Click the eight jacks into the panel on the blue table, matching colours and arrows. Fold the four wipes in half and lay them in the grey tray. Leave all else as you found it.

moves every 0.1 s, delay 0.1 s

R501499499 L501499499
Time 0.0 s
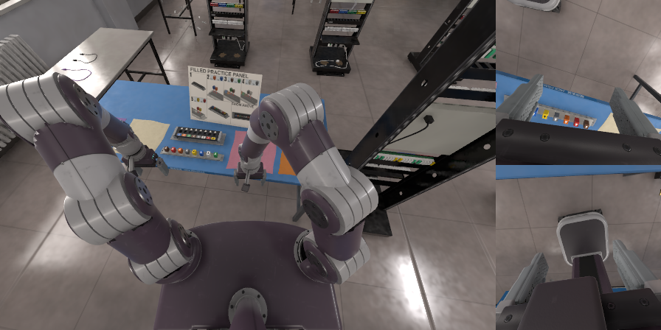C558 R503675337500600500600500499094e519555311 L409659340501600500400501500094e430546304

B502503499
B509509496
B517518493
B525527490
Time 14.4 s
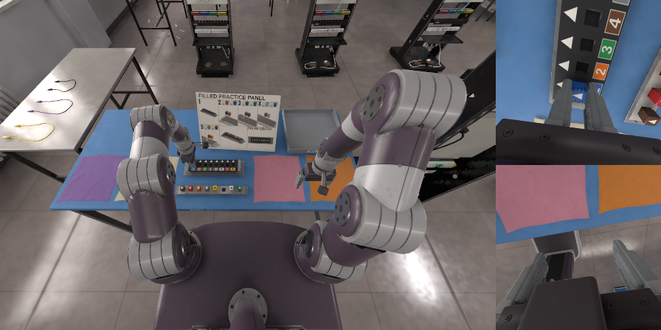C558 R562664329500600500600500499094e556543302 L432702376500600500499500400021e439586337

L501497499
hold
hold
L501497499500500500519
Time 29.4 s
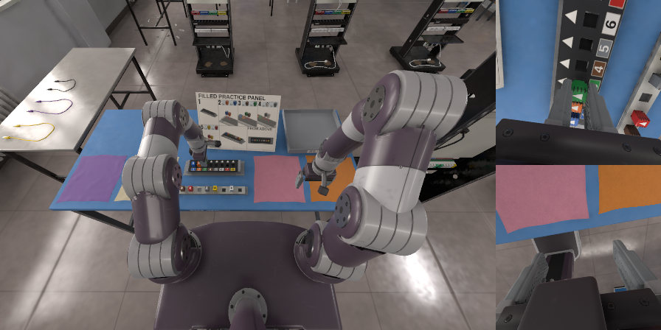C559 R562664329500600500600500499094e556543301 L447699375500600500499500400021e448583337

L500501500
L499503499
L499504499
L500504499
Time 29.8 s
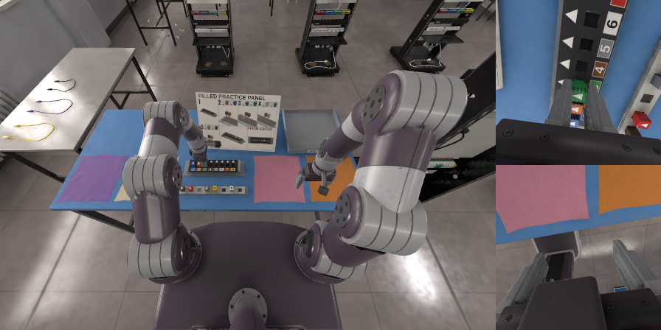C559 R562664329500600500600500499094e556543301 L446701376500600500499500400021e448584337

L500505500
L500506500
L500507500
L500509500
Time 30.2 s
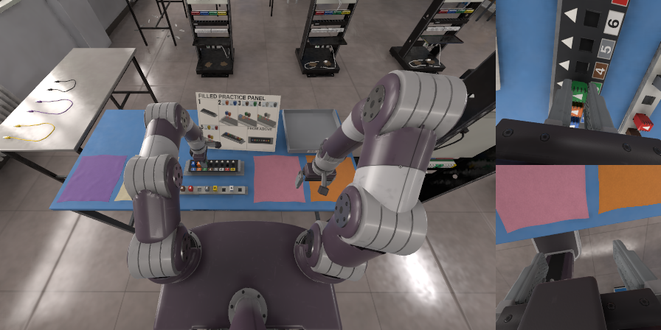C558 R562664329500600500600500499094e556543302 L446702376500600500499500400021e448586339

L500510500
L500509500
hold
hold
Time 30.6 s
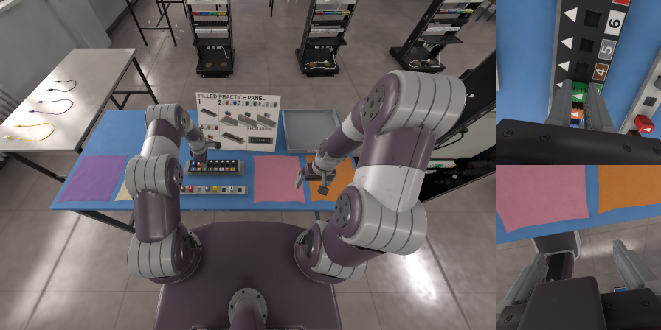C558 R562664330500600500600500499094e556543303 L446703377500600500499500400021e448586339

hold
L500506500
L500503500
L500500500
L500498500
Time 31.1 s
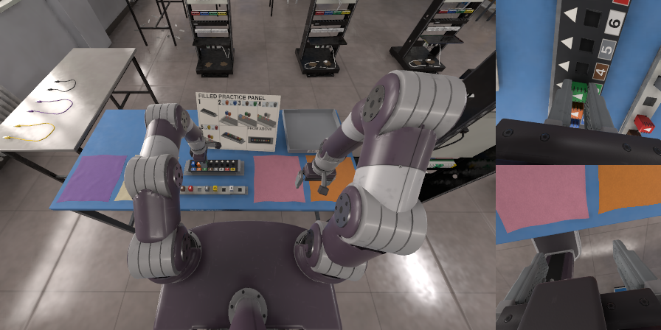C558 R562664329500600500600500499094e556543302 L446703376500600499499499400021e448586338

hold
hold
L501498500501500500519
hold
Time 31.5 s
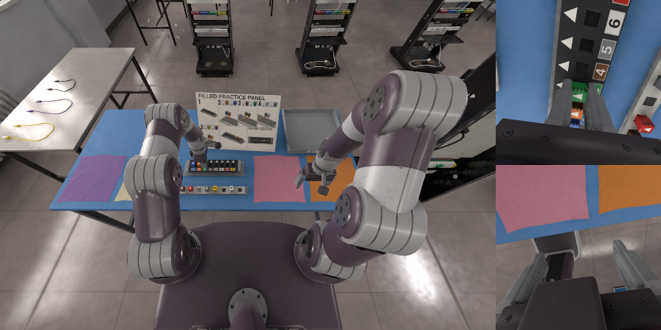C559 R562663329500600500600500499094e556543301 L447703376500600500499500400026e448586338

hold
hold
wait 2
L499494499
L499488498
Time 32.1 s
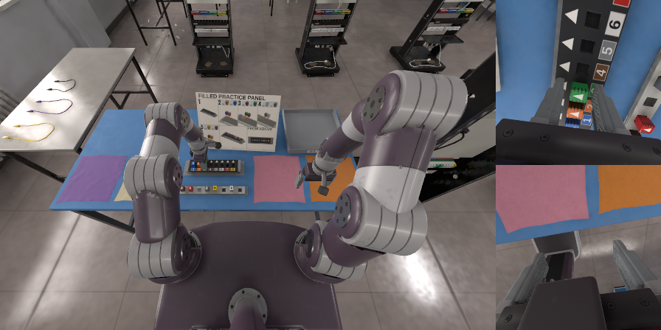C559 R562664329500600500600500499094e556543301 L447702376500600500499500400040e448585338

L498485496
L496484493
L491489487
L486495481
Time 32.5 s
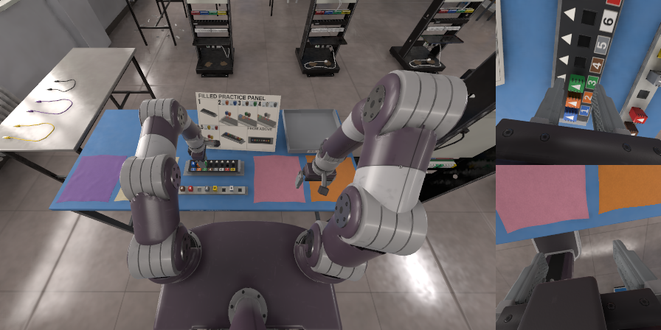C559 R562664329500600500600500499094e556543301 L445696374500600501499501400040e447579335

L482499476
L481500474
L480500473
L479499472
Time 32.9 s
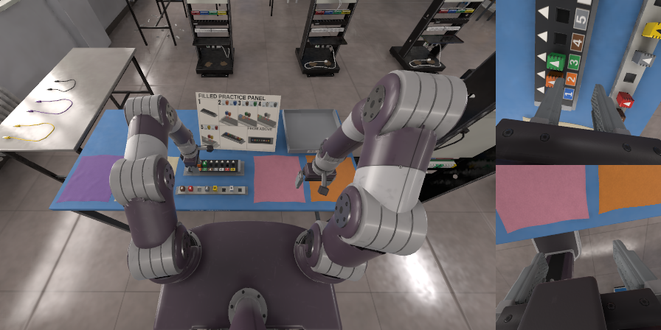C559 R562664329500600500600500499094e556543301 L437696364500600501499501400040e441575331

L479499471
L479500471
L480500473
L481502474
